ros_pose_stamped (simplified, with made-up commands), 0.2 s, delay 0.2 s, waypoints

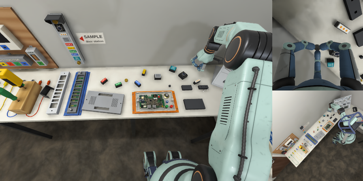R 598 -217 64, 6 -3 -100, -40 91 -5, 14, tips 0 -17 132, 12 7 133, -13 7 132. Base. Camera 42 209 682, 52 -1 -85, -1 -100 0
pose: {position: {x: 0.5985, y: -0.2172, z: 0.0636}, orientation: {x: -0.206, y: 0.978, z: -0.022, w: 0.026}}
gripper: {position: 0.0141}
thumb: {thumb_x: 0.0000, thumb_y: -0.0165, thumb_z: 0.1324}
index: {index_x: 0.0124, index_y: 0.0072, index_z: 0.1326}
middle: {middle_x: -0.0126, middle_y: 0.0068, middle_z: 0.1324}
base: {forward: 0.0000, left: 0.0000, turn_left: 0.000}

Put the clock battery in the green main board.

pose: {position: {x: 0.5746, y: -0.1711, z: 0.0645}, orientation: {x: -0.206, y: 0.978, z: -0.021, w: 0.024}}
gripper: {position: 0.0000}
thumb: {thumb_x: 0.0000, thumb_y: -0.0142, thumb_z: 0.1312}
index: {index_x: 0.0090, index_y: 0.0050, index_z: 0.1301}
middle: {middle_x: -0.0076, middle_y: 0.0047, middle_z: 0.1288}
base: {forward: 0.0000, left: 0.0002, turn_left: 0.000}
